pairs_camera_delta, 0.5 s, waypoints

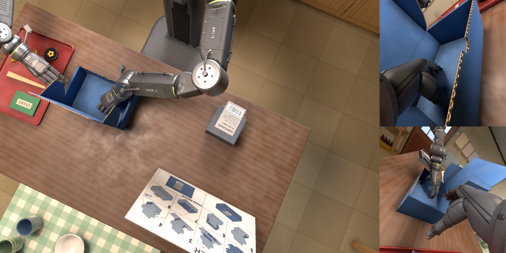R -489 -190 959, 24 32 92, 74 55 -39, 81, tips 13 -10 103, 18 89 104, 3 90 106, -10 90 102, -26 90 84. L -309 -99 1055, -3 14 99, 93 -35 8, 81, tips 13 10 103, 18 -88 104, 3 -91 105, -10 -90 102, -24 -87 86. Base. Camera 1047, 1 -13 -99

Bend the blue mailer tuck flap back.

R: position x=+17 y=-40 z=-35 rotation rx=+4.5 ry=-1.8 rz=+16.3 thumb thumb_x=+0 thumb_y=+1 thumb_z=+1 index index_x=+0 index_y=+0 index_z=+1 middle middle_x=+0 middle_y=+0 middle_z=+0 ring ring_x=+0 ring_y=+0 ring_z=+0 little little_x=+2 little_y=-2 little_z=+1 | L: position x=+2 y=+1 z=+14 rotation rx=+1.0 ry=+1.5 rz=-0.3 grip=-9 thumb thumb_x=+3 thumb_y=-7 thumb_z=+1 index index_x=+1 index_y=-1 index_z=+0 middle middle_x=+1 middle_y=+7 middle_z=+3 ring ring_x=+0 ring_y=+0 ring_z=+0 little little_x=+0 little_y=-1 little_z=-1 | base forward=+0 left=+0 turn_left=+0.0
